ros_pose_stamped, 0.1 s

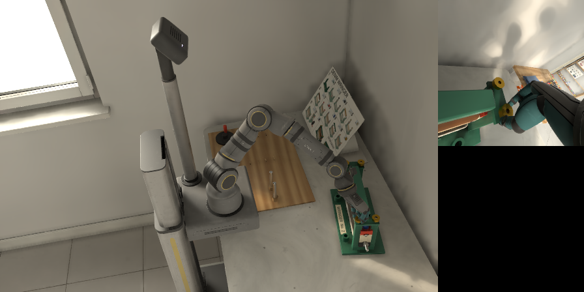R 516 -213 936, 0 0 -100, 47 -88 0, 11, tips 11 23 104, 12 56 105, 6 37 53. Base. Camera 38 -1185 2283, 2 74 -67, 98 -13 -12
pose: {position: {x: 0.5164, y: -0.2128, z: 0.9365}, orientation: {x: -0.971, y: -0.240, z: -0.001, w: 0.000}}
gripper: {position: 0.0114}
thumb: {thumb_x: 0.0106, thumb_y: 0.0227, thumb_z: 0.1042}
index: {index_x: 0.0123, index_y: 0.0558, index_z: 0.1055}
middle: {middle_x: 0.0056, middle_y: 0.0375, middle_z: 0.0530}
base: {forward: 0.0000, left: 0.0000, turn_left: 0.000}

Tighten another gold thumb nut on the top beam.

pose: {position: {x: 0.5153, y: -0.2133, z: 0.9422}, orientation: {x: -0.971, y: -0.238, z: 0.000, w: 0.001}}
gripper: {position: 0.0126}
thumb: {thumb_x: 0.0106, thumb_y: 0.0217, thumb_z: 0.1042}
index: {index_x: 0.0143, index_y: 0.0578, index_z: 0.1055}
middle: {middle_x: 0.0056, middle_y: 0.0375, middle_z: 0.0529}
base: {forward: -0.0002, left: 0.0000, turn_left: -0.001}
